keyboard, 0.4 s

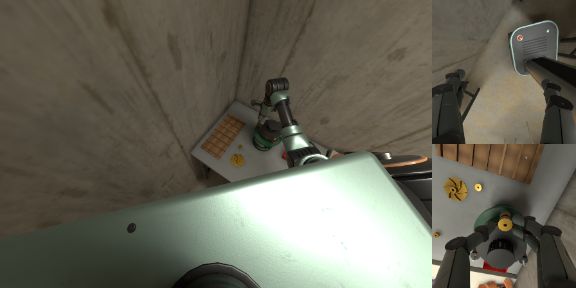R 250 664 464, 1 100 -1, 30 0 96, 28, tips 0 -23 145, 12 22 146, -12 22 147. L -272 813 -107, 0 100 0, 100 0 -4, 126, tips 0 75 146, 12 -74 147, -12 -74 147. Base. Camera 867, 0 90 44, 100 0 0

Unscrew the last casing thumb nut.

R> a1 w1 e49
